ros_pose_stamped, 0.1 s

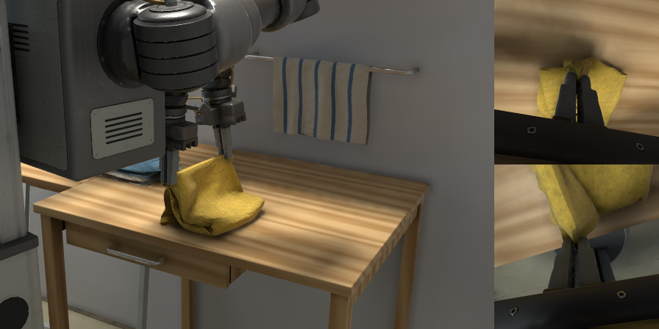R 319 5 111, 0 2 -100, 6 -100 -2, 6. L 526 27 112, 5 -16 -99, 6 -99 16, 4. Base. Camera -528 -834 524, 76 57 -31, 61 -79 3
right_pose: {position: {x: 0.3191, y: 0.0053, z: 0.1113}, orientation: {x: -0.999, y: -0.031, z: 0.000, w: 0.011}}
right_gripper: {position: 0.0061}
left_pose: {position: {x: 0.5263, y: 0.0271, z: 0.1120}, orientation: {x: 0.996, y: 0.031, z: 0.023, w: 0.079}}
left_gripper: {position: 0.0041}
base: {forward: 0.0000, left: 0.0000, turn_left: 0.000}

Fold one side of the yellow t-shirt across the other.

right_pose: {position: {x: 0.3212, y: -0.0116, z: 0.1239}, orientation: {x: -0.999, y: -0.032, z: 0.001, w: 0.016}}
right_gripper: {position: 0.0070}
left_pose: {position: {x: 0.5278, y: 0.0112, z: 0.1235}, orientation: {x: 0.995, y: 0.031, z: 0.028, w: 0.094}}
left_gripper: {position: 0.0009}
base: {forward: 0.0001, left: 0.0000, turn_left: 0.000}
